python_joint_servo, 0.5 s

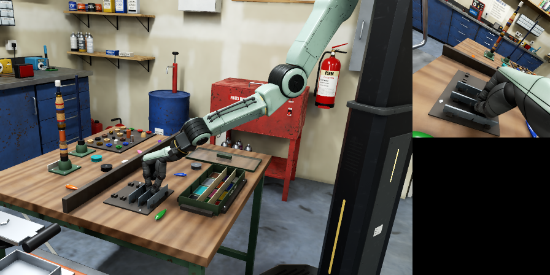R joints -77 22 47 -40 -43 78, 298 587 39, 0 17 -99, 91 41 7, 0, tips 19 45 149, 22 62 150, 8 52 90, -13 49 80. Torso joints 815. Base. Camera -627 1018 562, 78 -54 -32, -56 -83 5
arm.servo_j([-1.337, 0.387, 0.827, -0.704, -0.758, 1.368])
arm.gripper.move(0.000)
arm.move_thumb(0.019, 0.045, 0.149)
arm.move_index(0.022, 0.062, 0.150)
arm.move_middle(0.008, 0.052, 0.090)
arm.move_ring(-0.013, 0.049, 0.080)
torso.move(0.815)
base.move(0.000, 0.000, 0.000)

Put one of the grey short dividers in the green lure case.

arm.servo_j([-1.338, 0.353, 0.941, -0.655, -0.821, 1.299])
arm.move_thumb(0.020, 0.058, 0.145)
arm.move_index(0.023, 0.054, 0.147)
arm.move_middle(0.008, 0.052, 0.082)
arm.move_ring(-0.013, 0.049, 0.073)
